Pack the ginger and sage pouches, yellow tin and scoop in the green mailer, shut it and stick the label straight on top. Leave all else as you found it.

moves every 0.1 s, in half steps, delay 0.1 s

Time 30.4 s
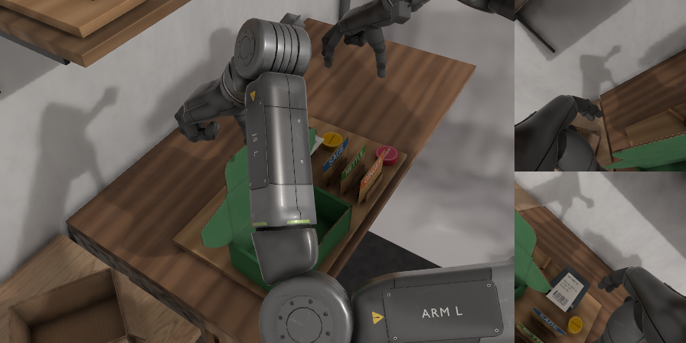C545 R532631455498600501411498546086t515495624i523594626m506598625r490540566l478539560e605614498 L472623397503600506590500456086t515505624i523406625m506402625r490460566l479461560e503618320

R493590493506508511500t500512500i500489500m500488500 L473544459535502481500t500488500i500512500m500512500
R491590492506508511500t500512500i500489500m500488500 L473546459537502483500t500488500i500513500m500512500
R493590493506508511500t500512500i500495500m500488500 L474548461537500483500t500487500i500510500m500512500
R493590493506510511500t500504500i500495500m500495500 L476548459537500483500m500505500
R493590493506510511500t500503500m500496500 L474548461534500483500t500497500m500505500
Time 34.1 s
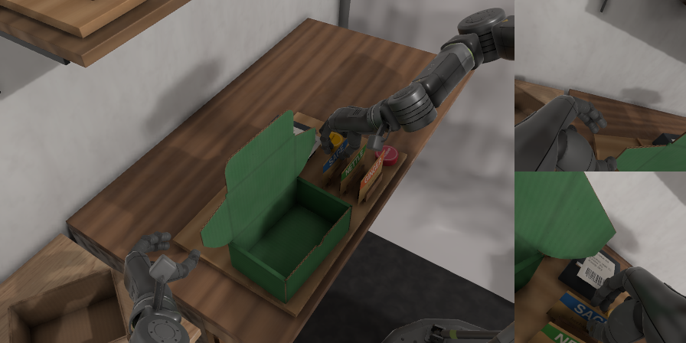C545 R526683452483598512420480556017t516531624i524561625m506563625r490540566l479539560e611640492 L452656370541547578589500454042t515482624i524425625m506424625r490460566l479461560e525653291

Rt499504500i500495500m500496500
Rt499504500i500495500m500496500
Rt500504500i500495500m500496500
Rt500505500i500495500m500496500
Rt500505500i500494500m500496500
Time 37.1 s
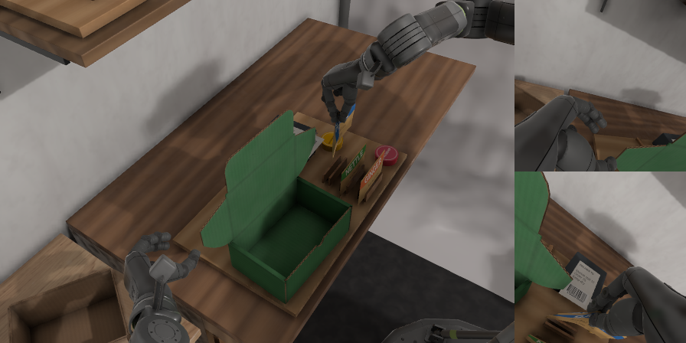C545 R526657452500600500418500558000t515538626i525550626m507552626r490542557l478541552e603628494 L452656370541547578589500454042t515482624i524425625m506424625r490460566l479461560e525654291

R497502446500502500500
R486502417500504500500e410508449
R475502397500504500500e392486439
R461502391501504501500e383460430
R455502394500506500500e386440425
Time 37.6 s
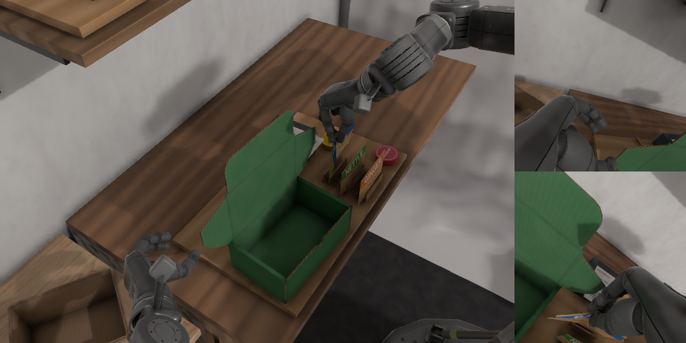C545 R522658434500600500420500560000t514538626i525549625m507552626r490542558l478541552e589628487 L452656370541547578589500454042t515482624i524425625m506424625r490460566l479461560e525653291

R451502396500506500500e392430416
R451502396e400426405
R451502396500504500500e413448398
R457514407499504501500e431482399
R472548434
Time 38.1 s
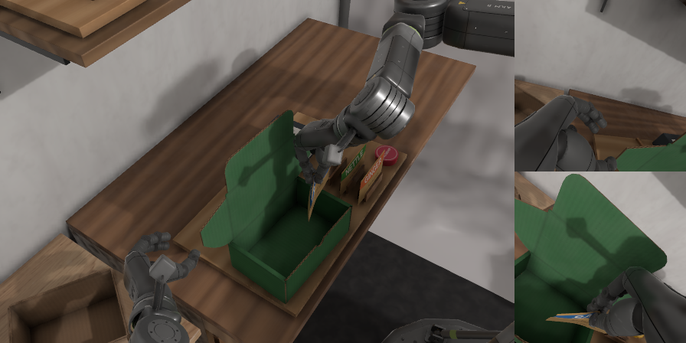C545 R509658408500600501422500563000t514538626i525549625m507552626r490542558l478541552e565613467 L452656370541547578589500454042t515482624i524425625m506424625r490460566l479461560e525653291

R488576466
R504590496500498503500
R511586511503496506500
R511580517504496507500e507536499
R506570517506496508500e506532494
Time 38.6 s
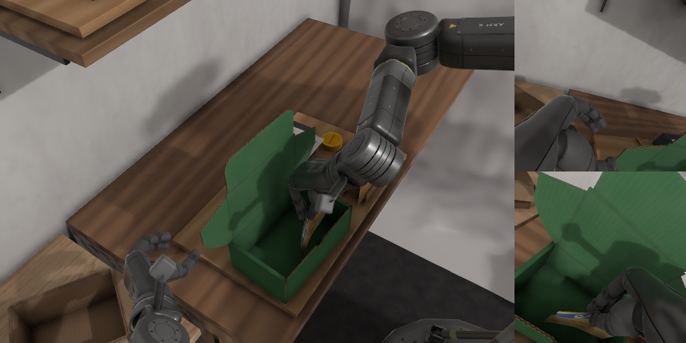C545 R507676403498600502422498562000t514538626i525549625m507552626r490542558l478541552e562622459 L452656370541547578589500453042t515482624i524425625m506424625r490460566l479461560e525653291

R497556517511498514500e504534487
R492544517514498520500
R486536517516500521500
R486532517516500521500
R487528516514500520500
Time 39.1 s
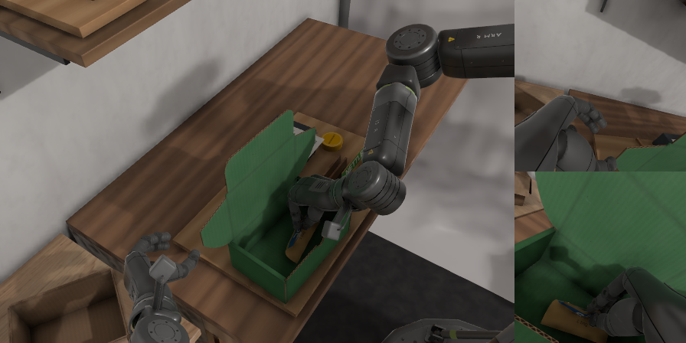C545 R504688407485598512422481560000t514538626i525549625m507552626r490542558l478541552e564629459 L452656370541547578589500454042t515482624i524425625m506424625r490460566l479461560e525653291

R492524511511500514500
hold
hold
hold
hold
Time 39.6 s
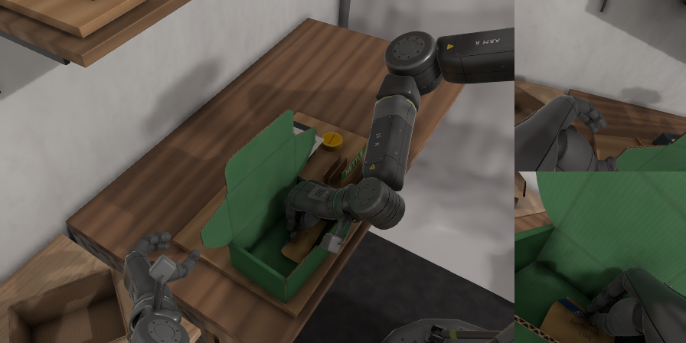C545 R502692409477596518424471559000t514538626i525549625m507552626r490542558l478541552e564631456 L452656370541547578589500454042t515482624i524425625m506424625r490460566l479461560e525653291

hold
hold
hold
hold
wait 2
R503498500
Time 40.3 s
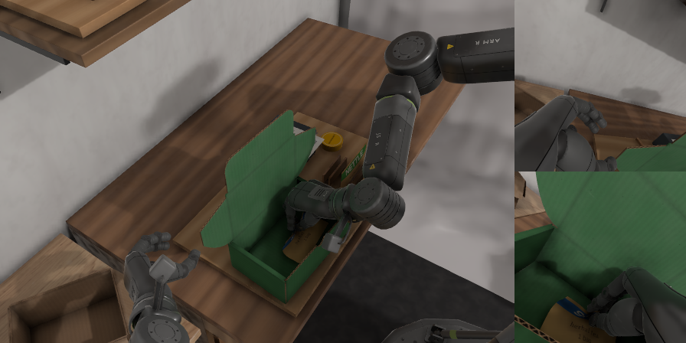C545 R502692409477596518424471559000t514538626i525549625m507552626r490542558l478541552e564631456 L452656370541547578589500454042t515482624i524425625m506424625r490460566l479461560e525653291

R503492500t501505497i499502500m499502499r500499501l501500501
R508476497t501490499i501515501m500515500r500498504l500500503
R515458493t501480499i499524501m499521500r500498507l500499503e489478494
R525436483t500478499i499524499m500521500r500499506l501498506e484468493
R535420481r500500504l501498504e486464494
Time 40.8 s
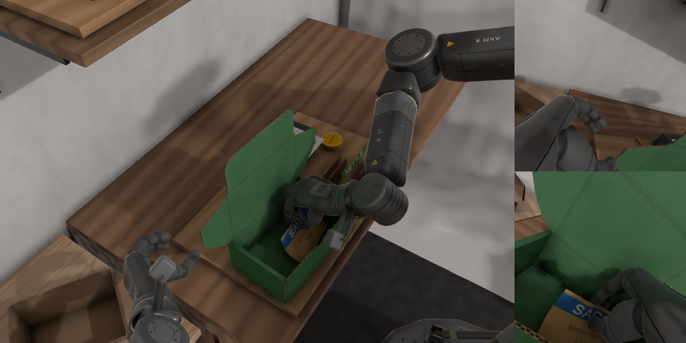C545 R503688408477596518424471559019t515530625i525562627m507565626r490540562l478541555e563629457 L452656370541547578589500453042t515482624i524425625m506424625r490460566l479461560e525653291

R551424499499500499500t500495500m500505500r500500502e497466514
R564442526496498496500l500500501e513470538
R571470550496498493500l500500501
R570488563494498492500
R569500567494498492500
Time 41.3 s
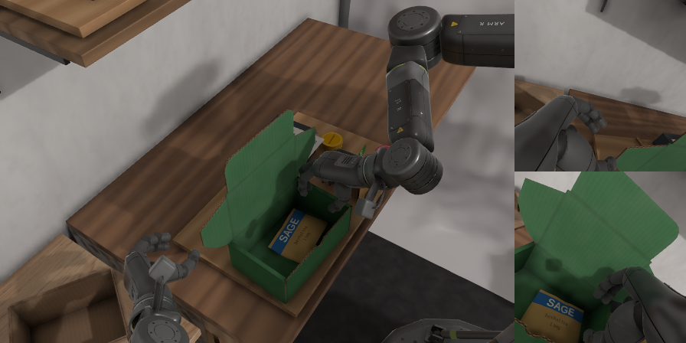C545 R515672410479596516423474558045t515517625i524577625m506577625r490540566l479539559e566622465 L452656370541547578589500453042t515482624i524425625m506424625r490460566l479461560e525653291

R569500567494498492500e554490567
R569500567494498492500e559484566
R569500570494498492500e566482564
R569502570493498490500e574484564
R567502569494498492500e578484557
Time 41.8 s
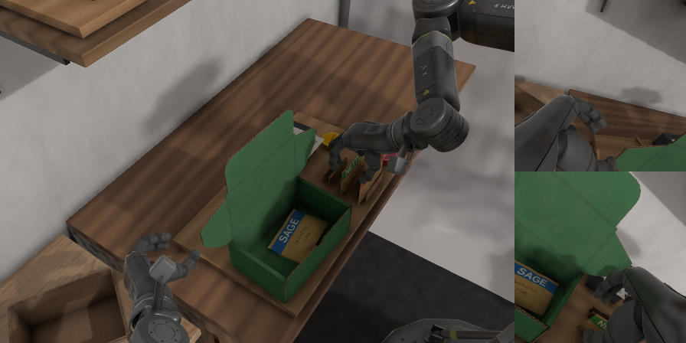C545 R531671427485598510420482558045t515517625i524577625m506577625r490540566l478539559e582620484 L452656370541547578589500454042t515482624i524425625m506424625r490460566l479461560e525653291

R559502557496498493500e570484546
R546500545497498494500
R526500525
R510502510
hold
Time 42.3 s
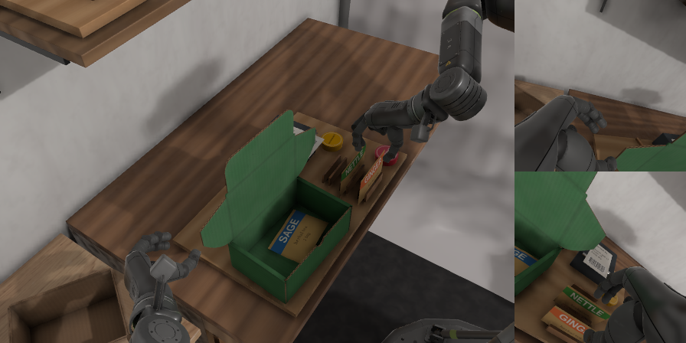C545 R544671439491599506419489557045t515517625i524577625m506577625r490540566l478539559e600616496 L452656370541547578589500454042t515482624i524425625m506424625r490460566l479461560e525653291

hold
hold
R504516501t500506500i500495500m500495500
R504530501
R504546501499500499500t500506500i500495500m500495500
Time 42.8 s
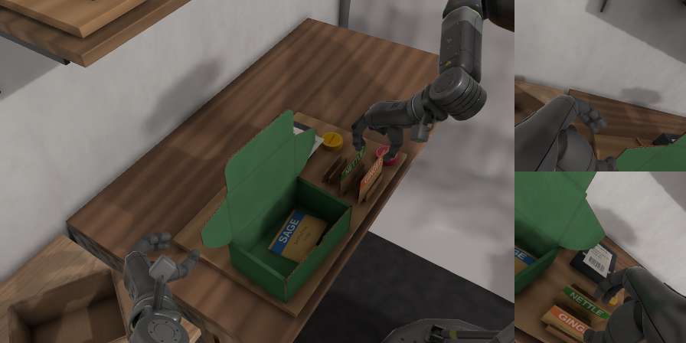C545 R544672439491599507419489557043t515518625i524576625m506576625r490540566l478539559e600617496 L452656370541547578589500453042t515482624i524425625m506424625r490460566l479461560e525653291

R504552501t500506500i500495500m500495500
R504550501t500505500i500495500m500495500
R504538501t500506500i500494500m500495500e486516489
R503522503t500506500i500494500m500495500
Rt500506500i500494500m500495500
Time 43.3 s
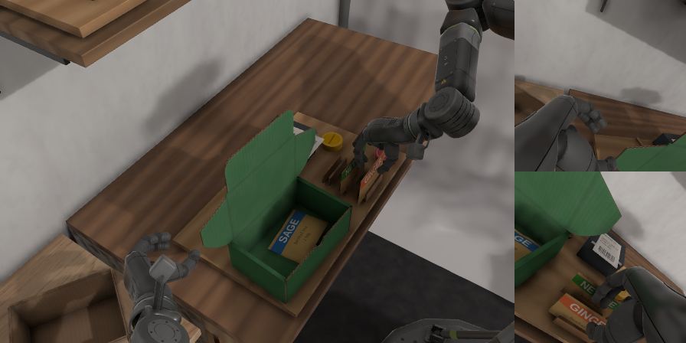C545 R544683439492599506419490557025t515527625i524567626m506567625r490540566l478539559e601623495 L452656370541547578589500454042t515482624i524425625m506424625r490460566l479461560e525653291

Rt500506500i500494500m500495500
Rt500506500i500494500m500495500
R503502500t500506500i500494500m500495500
Rt500506500i500494500m500494500
Rt500506500i500494500m500494500
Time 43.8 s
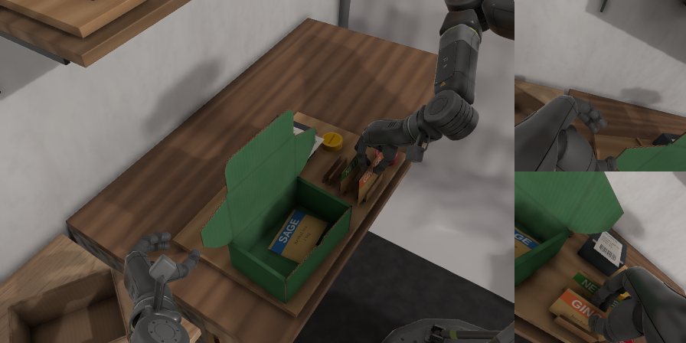C545 R544684439492599506419490557007t515537625i524557626m506559626r490540566l478539559e601623495 L452656370541547578589500454042t515482624i524425625m506424625r490460566l479461560e525653291

Rt500507499i500494499m500494499
Rt500507499i500493499m500494500
Rt500505499i499493498m500493499
Rt501504499m500493499
Rt501509497i498497499m499496497
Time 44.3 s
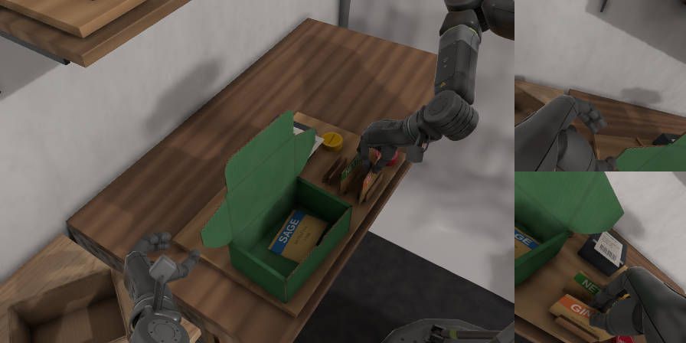C545 R544684439492599506419490557000t514537626i525551626m507554627r490540566l478539559e601623495 L452656370541547578589500454042t515482624i524425625m506424625r490460566l479461560e525653291

Rt502514496i498495498m499494496r500500498l501500498
R504498501t502515496m499494496r500500497
R504486501l501500497
R503470503r500500497
R503450503499500499500r500500497l500500498
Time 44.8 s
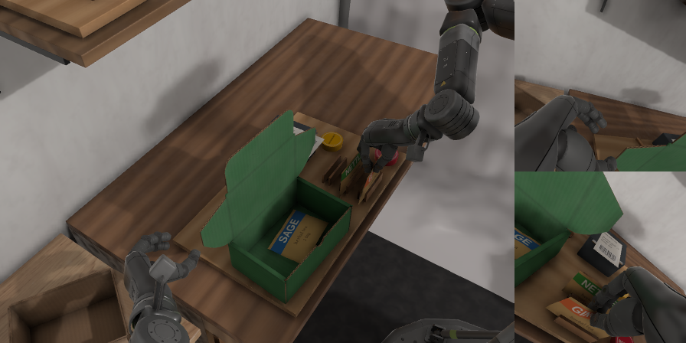C545 R544682439492599506419490557000t513538626i525551626m507555627r490540563l479539557e601622495 L452656370541547578589500454042t515482624i524425625m506424625r490460566l479461560e525653291

R501436501497502497500r500500497l500500498e483460500
R501420501496500493500r500500497l500501498e483446500
R501414501493500490500r500501498l501501498e487440502
R501424501491500489500r500501498
R501444501493500490500l500501499
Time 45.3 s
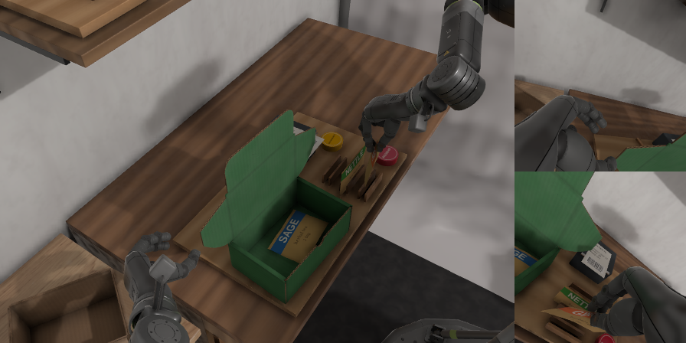C545 R544666439496600503419495558000t513539626i525551626m507555627r490540559l479540554e601612496 L452656370541547578589500453042t515482624i524425625m506424625r490460566l479461560e525653291

R503472503r500501499
Rl500501499
Rr500501499
Rr499501499
hold
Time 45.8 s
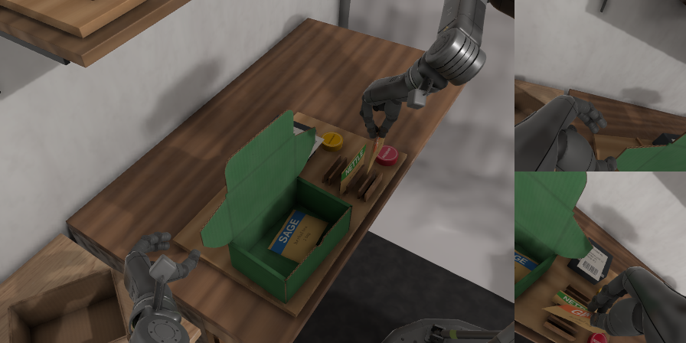C545 R544658439500600500418500558000t513539626i525551626m507555627r490541558l479541552e602608497 L452656370541547578589500454042t515482624i524425625m506424625r490460566l479461560e525653291

hold
hold
R489502486
R471502469500502500500
R447502448500504500500
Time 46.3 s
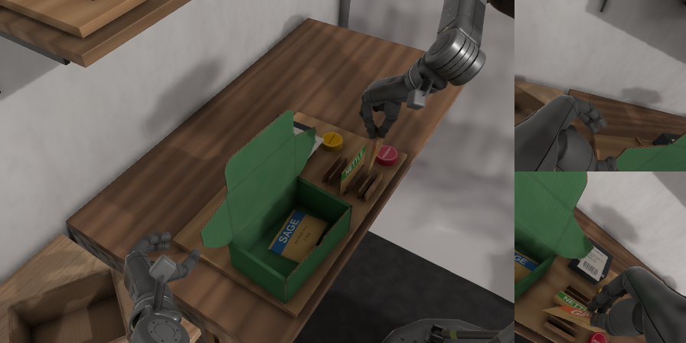C545 R543658439500600500418500558000t513539626i525551626m507555627r490542557l478541552e600608496 L452656370541547578589500453042t515482624i524425625m506424625r490460566l479461560e525653291

R431502433500504500500e389500430
R423500422500504500500e386498419
R424500420500504503500e396500412
R423500419500506503500e404506406
R426500422e416502403
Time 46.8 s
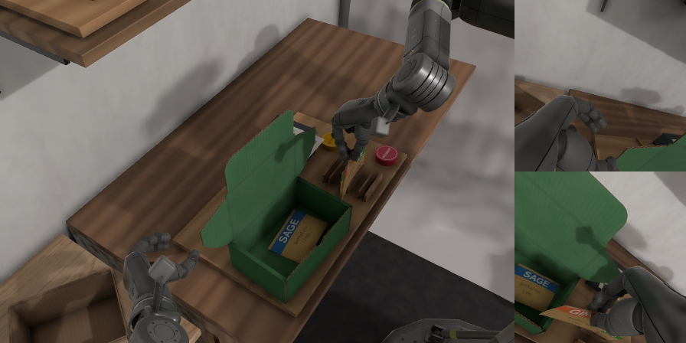C545 R526658422500600500420500561000t513539626i525551626m507555627r490542557l478541552e577608481 L452656370541547578589500454042t515482624i524425625m506424625r490460566l479461560e525654291

R424500420499504501500e424500400
R426506424499504501500e434502402
R443534441499504501500
R466564464
R491582492501500504500
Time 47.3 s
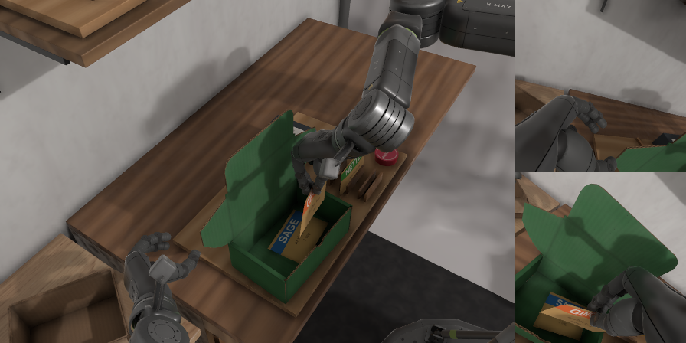C545 R508660403500600500423500564000t513539626i525551626m507555627r490542557l478541552e561609461 L452656370541547578589500454042t515482624i524425625m506424625r490460566l479461560e525654291

R506584508501496504500
R511578517504496507500e504536496
R510570518506496508500e503528494
R500556517510496513500
R492546517513498518500
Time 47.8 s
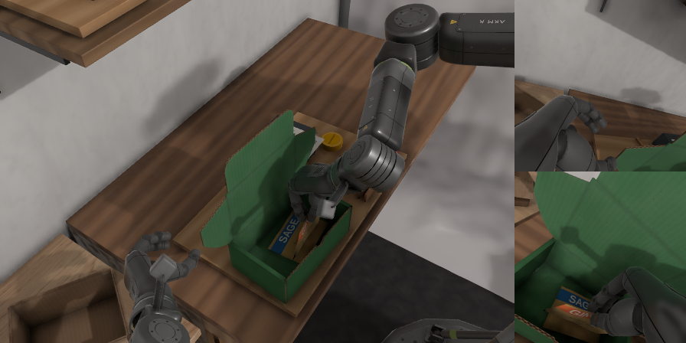C545 R507679404496600503422495562000t513539626i525551626m507555627r490542557l478541552e562619459 L452655370541547578589500454042t515482624i524425625m506424625r490460566l479461560e525653291

R486534517516500521500
R487532516516500521500
R487530516514500520500
R490524513513500515500
R497514509
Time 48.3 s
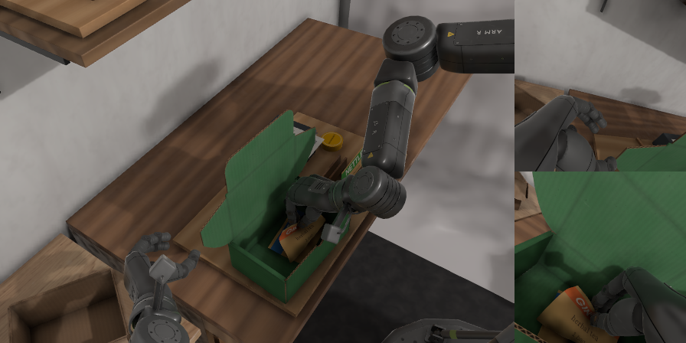C545 R502688408481597515423476560000t513539626i525551626m507555627r490542557l478541552e561624457 L452656370541547578589500454042t515482624i524425625m506424625r490460566l479461560e525653291

R501506504
hold
hold
hold
hold
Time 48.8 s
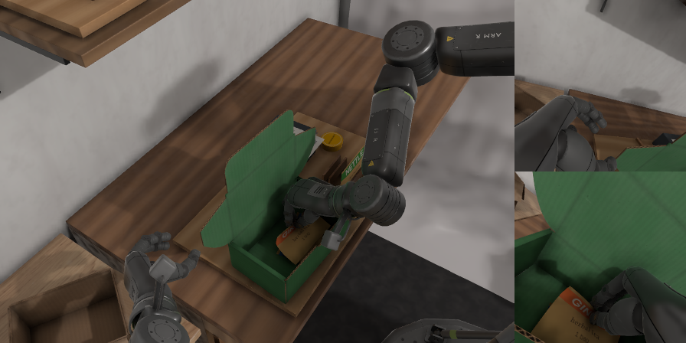C545 R501690409477596518424471559000t514540626i525552626m506554627r490542557l478541552e561625456 L452656370541547578589500453042t515482624i524425625m506424625r490460566l479461560e525653291

hold
hold
hold
hold
hold
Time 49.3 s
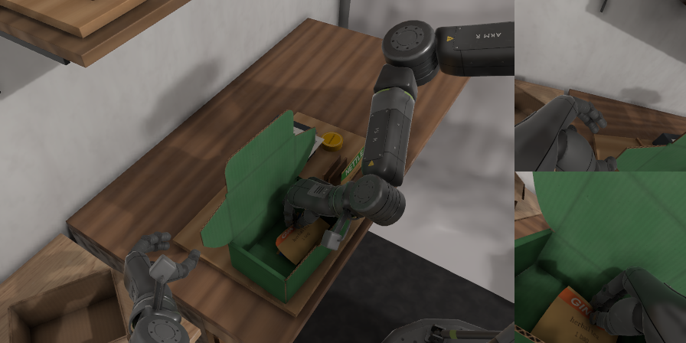C545 R501690409477596518424471559000t515540626i525553626m506554627r490542557l478541552e561625456 L452656370541547578589500454042t515482624i524425625m506424625r490460566l479461560e525653291

hold
hold
hold
hold
hold
hold
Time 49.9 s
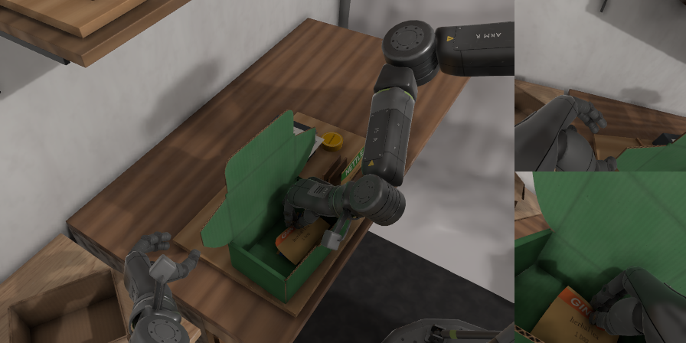C545 R501690409477596518424471559000t516540626i525552626m506553626r490542557l478541552e561625456 L452656370541547578589500454042t515482624i524425625m506424625r490460566l479461560e525653291

hold
hold
R503498500t500511496i497494498m500495498
R503490500t499501499i499504501m500505500r500500502l500500501
R510474496t499483500i501519501m500521501r500499504l501498503
R517456491t499472499i500527500m500526500r500499507l501498506e490474493
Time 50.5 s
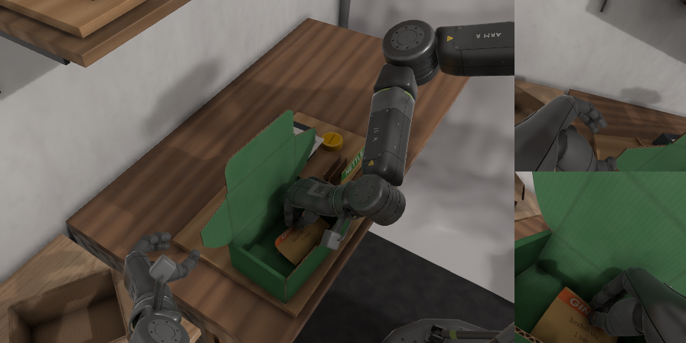C545 R501689409477596518424471559000t516540626i524553626m506553626r490542558l478541552e561625456 L452656370541547578589500454042t515482624i524425625m506424625r490460566l479461560e525653291

R530432484t500473499i500524498m500523499r500499506e489462494
R539418480i498515498m500513499r500499504l500499504e489458494
R532440484t500494499i499506499r500500502l500500502
R517476494500500500500
R504498501
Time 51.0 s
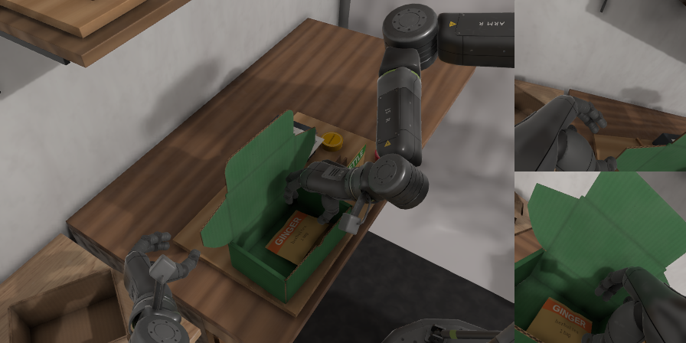C545 R507674405477596518424471559057t515511624i524583625m506582625r490540566l479539559e560617457 L452656370541547578589500453042t515482624i524425625m506424625r490460566l479461560e525653291

hold
hold
hold
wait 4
R531482531497498497500t500498500i500502500m500502500
R560466562497494494500t500492500i500507500m500508500e535474570
